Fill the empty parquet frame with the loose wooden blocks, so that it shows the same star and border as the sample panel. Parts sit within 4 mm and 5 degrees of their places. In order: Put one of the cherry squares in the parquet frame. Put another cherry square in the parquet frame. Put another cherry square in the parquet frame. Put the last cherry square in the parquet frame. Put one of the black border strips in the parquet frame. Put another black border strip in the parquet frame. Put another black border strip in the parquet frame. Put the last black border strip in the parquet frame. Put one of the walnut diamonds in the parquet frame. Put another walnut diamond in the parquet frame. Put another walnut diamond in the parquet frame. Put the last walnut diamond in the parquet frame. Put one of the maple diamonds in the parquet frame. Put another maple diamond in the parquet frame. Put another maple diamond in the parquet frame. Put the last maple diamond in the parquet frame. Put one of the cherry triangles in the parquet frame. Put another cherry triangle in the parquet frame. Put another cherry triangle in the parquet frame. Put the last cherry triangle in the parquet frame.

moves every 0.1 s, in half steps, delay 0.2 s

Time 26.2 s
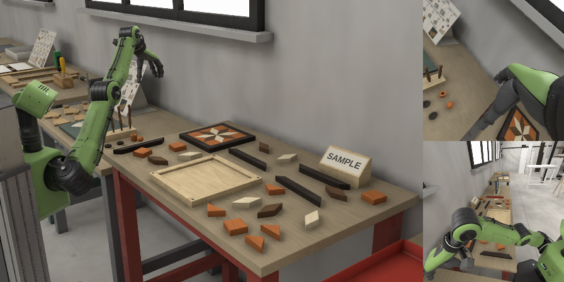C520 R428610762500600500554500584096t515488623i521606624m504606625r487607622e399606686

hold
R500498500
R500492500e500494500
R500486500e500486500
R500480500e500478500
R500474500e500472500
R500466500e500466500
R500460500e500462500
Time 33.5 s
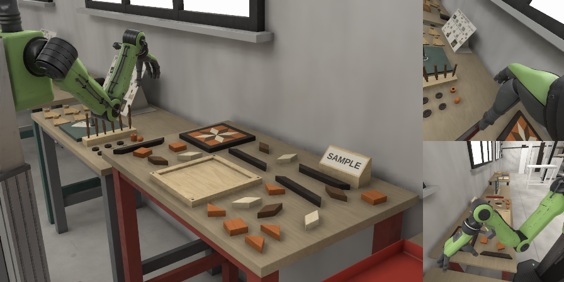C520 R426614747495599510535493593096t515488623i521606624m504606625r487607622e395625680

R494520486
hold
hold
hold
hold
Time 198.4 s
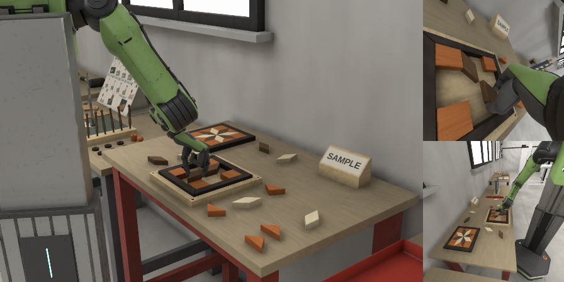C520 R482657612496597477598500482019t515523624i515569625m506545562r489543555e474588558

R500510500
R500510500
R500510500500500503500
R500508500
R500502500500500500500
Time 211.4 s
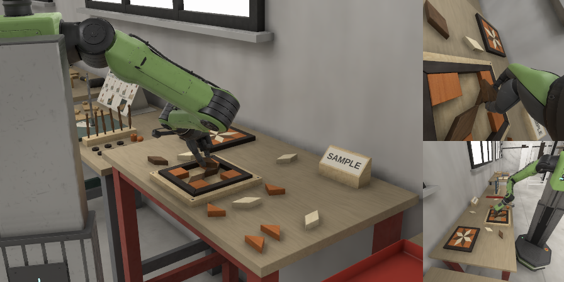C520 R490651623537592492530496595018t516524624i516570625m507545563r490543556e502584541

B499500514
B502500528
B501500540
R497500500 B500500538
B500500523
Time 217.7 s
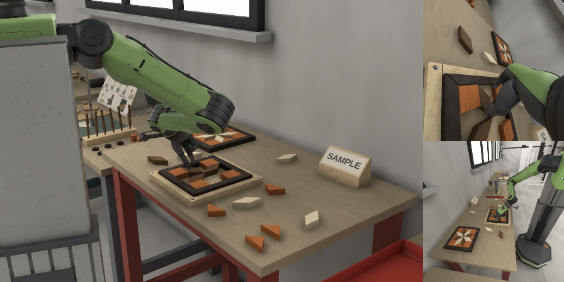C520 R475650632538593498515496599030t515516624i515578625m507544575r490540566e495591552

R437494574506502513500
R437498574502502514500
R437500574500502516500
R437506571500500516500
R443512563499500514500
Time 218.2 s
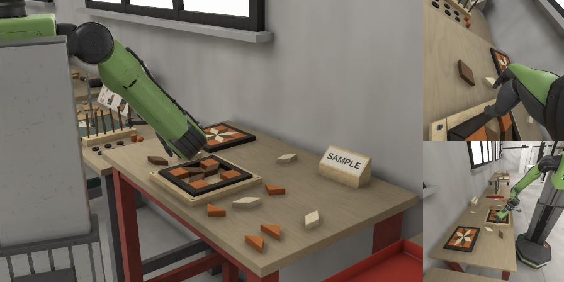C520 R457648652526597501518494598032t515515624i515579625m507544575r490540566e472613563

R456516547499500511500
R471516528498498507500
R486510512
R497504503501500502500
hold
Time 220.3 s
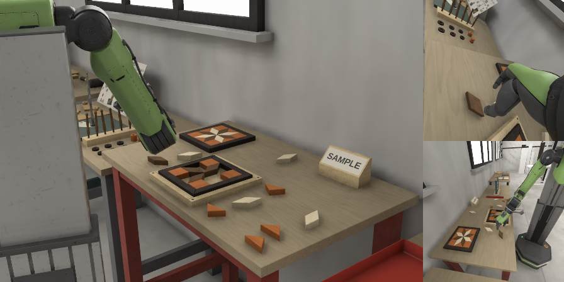C520 R445643665515599500518497598032t515515624i515579625m507544575r490540566e458608572

R502544499
R500530500498500501500
R499516498
hold
R500500500
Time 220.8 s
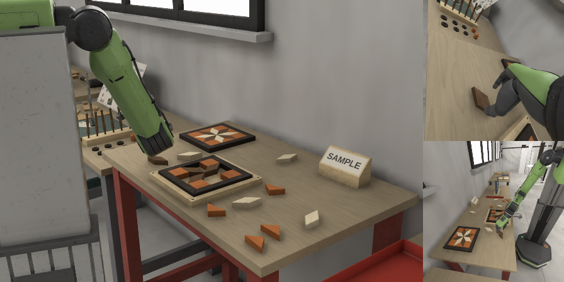C520 R445654664513599499517499598032t515515624i515579625m507544575r490540566e456610570

hold
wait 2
R500510500500500500500
R500520500501498502500
R500530500500498503500
R500534500
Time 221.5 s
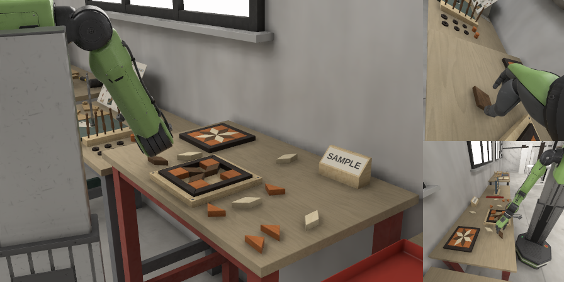C520 R445655665513599499517499599032t515515624i515579625m507544575r490540566e456610570

R500530500500500503500
R500522500
R500512500
hold
hold
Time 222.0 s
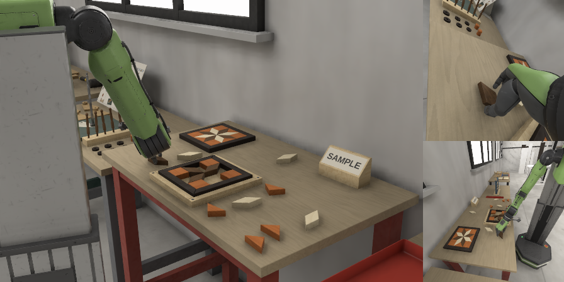C520 R445663664511599499517500599032t515515624i515579625m507544575r490540566e455610569

Rt500505500i500496500
Rt500512500i500488500
Rt500512500i500488500
Rt500502500i500498500
Rt501506499i501494499m500500498r500500499
Rt501512497i502488497m500500497r500500497
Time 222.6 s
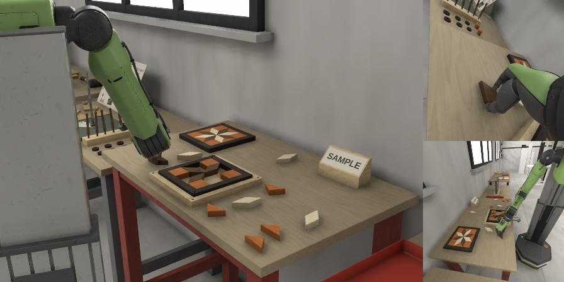C520 R445663665511599499517499599020t515522625i515571626m507544574r490540566e455610569

Rt502515496i502485496m500500497
Rm500500497r500500497
Rt501516496i502484496m500500497r500500497
Rm500500497
Rm500500497r500500497
R500498500
R500488500m500500497r500501497
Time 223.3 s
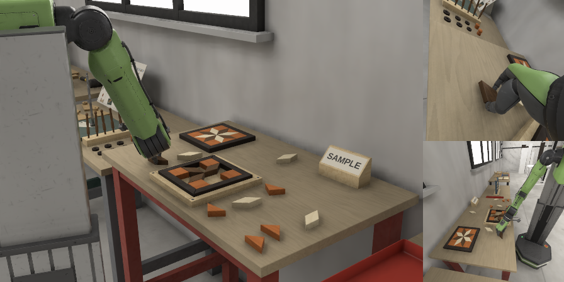C520 R445663665511599499517499599018t515524624i515570625m507544569r490540561e455610569

R499476498
R499462498500500497500m500500497r500501498
R500454500500500497500
R500454500502500496500m500501498r500501499
R499460498
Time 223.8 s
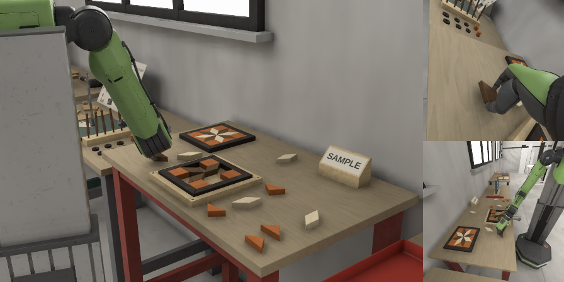C520 R445657664512599499517499599018t515524624i515570625m507544565r490541557e456610570

R499476498
hold
hold
hold
R500496500
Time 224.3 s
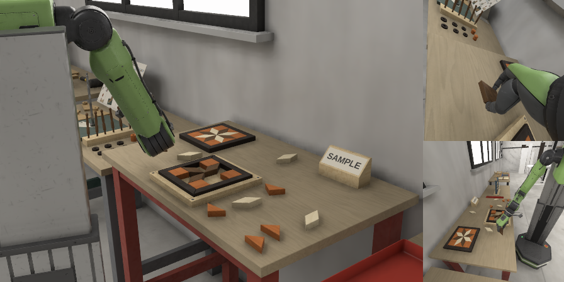C520 R445650664514599500517498599018t515524624i515570625m507545563r490542556e457609570

R500484500e498484501
R500468500e498464501
R500454500e500454500
R500446500e501454502
R500442500e503454503
R500450500e501454502
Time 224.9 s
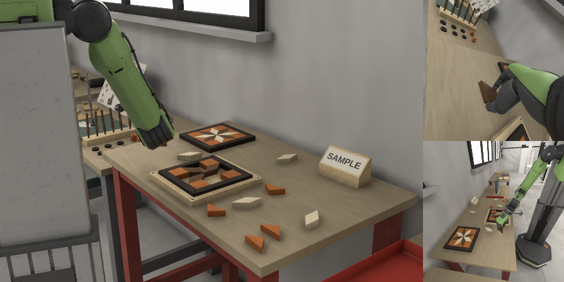C520 R445642664514599500517498599018t515524624i515570625m507545563r490542556e457600570

R502454499e500456500
R502458499e500456500
R500468500e499458498
hold
R500498500
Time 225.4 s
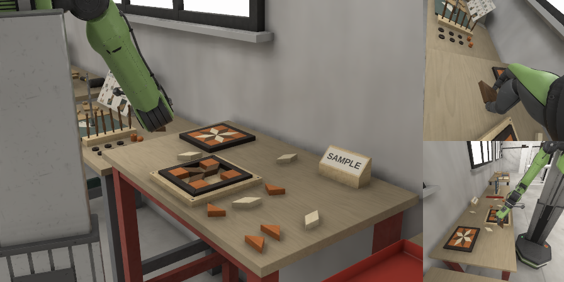C520 R445629664514599500517498599018t515524624i515570625m507545563r490542556e457588570

hold
hold
hold
R512504489502500499500
R526514475503502497500
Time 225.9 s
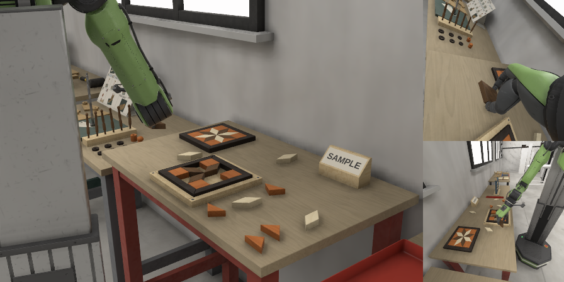C520 R445628664514599500517498599018t515524624i515570625m507545563r490542556e457587570

R547526456503502497500
R563532442503502495500
R572536434505502496500t502516496m500500499r499501499
R574536433503502497500
R573534431502502499500
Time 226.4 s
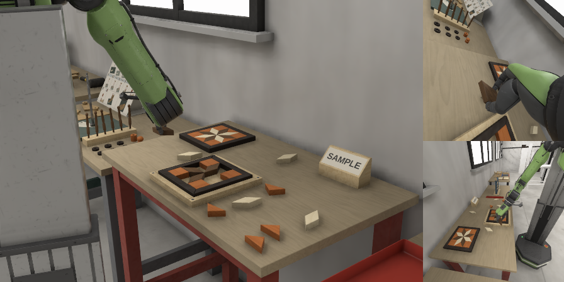C520 R456634654517598502518495598018t515524624i515570625m507545563r490542556e471582558

R574530433
R575528431
R577526430497498503500
R576526428494498502500
R574526430493500504500
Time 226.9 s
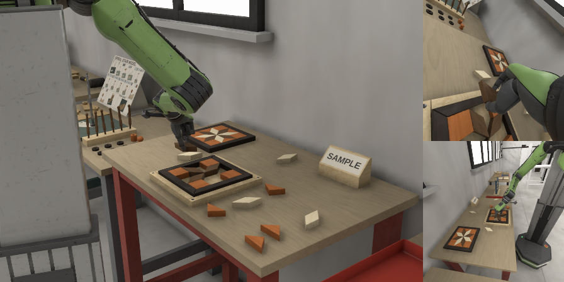C520 R477643636517598503519493598018t515524624i515570625m507545562r489543555e490566546

R571528432491500505500
R565530435492500507500
R549528449494502505500
R530524468497502505500
R512514484
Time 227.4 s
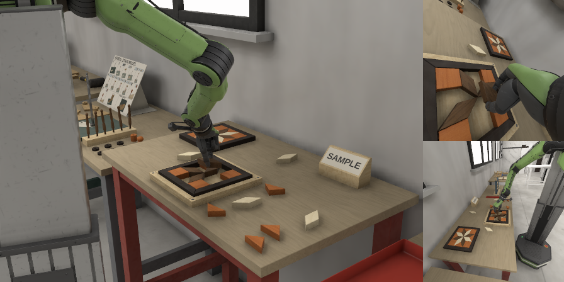C520 R496651618513599497519500598018t515524624i515570625m507545562r489543555e499553542

R503504495
hold
hold
R498502501
R498506501
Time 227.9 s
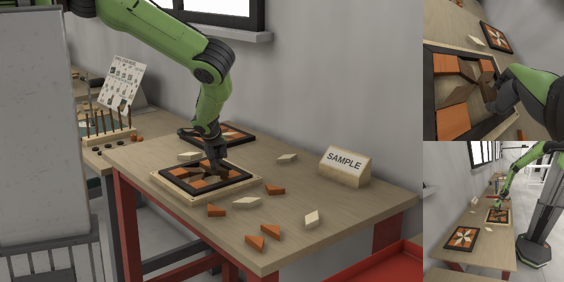C520 R499653615511599497519501598018t515524624i515570625m507545562r489543555e499553541

R497510500
R499512498500500497500
R500512500
R500510500
R498510501501500502500
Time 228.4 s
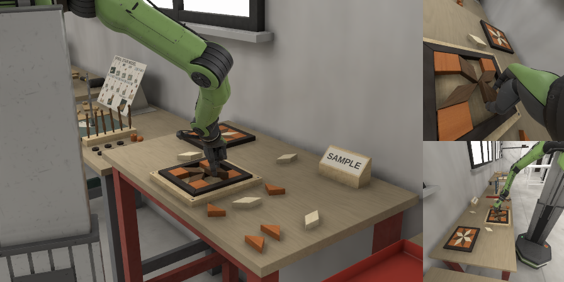C520 R498655615512599497519501598018t515524624i515570625m507545562r489543555e496556540

R500510500
R500510500
R500512500
R500510500
R500506500
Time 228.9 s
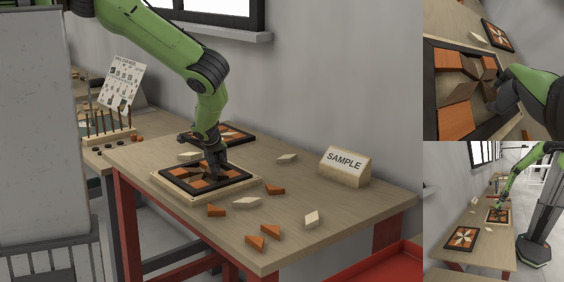C520 R498658615512599497519500598018t515524624i515570625m507545562r489543555e494560540

R498502501500500500500
hold
hold
R500500497
hold
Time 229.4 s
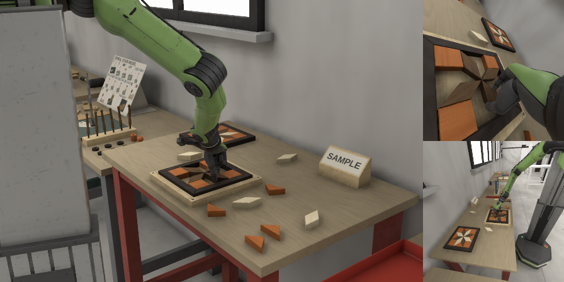C520 R498660615512599498519500598018t515524624i515570625m507545562r489543555e493561540

hold
Rt501512498i501488498
Rt500504499i500496499
Rt500499500i500501500
Rt500498500i500502500
Rt500497500i500503500
Rt500496500i500504500
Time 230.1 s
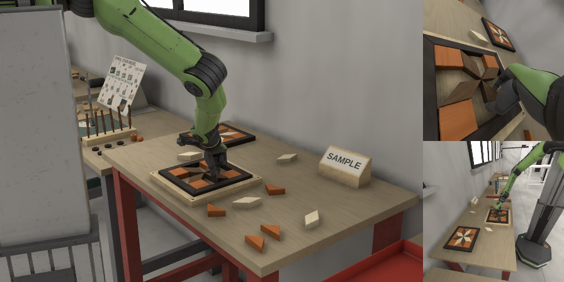C520 R498660615512599498519500598021t515522624i515571625m507545562r489543555e493560540

Rt500495500i500504500m500499505r500498504
Ri500503500m500499506r501497506
Rm500501507r501498507
Ri500501500m500500506r500499506
Rm499500505r500500504
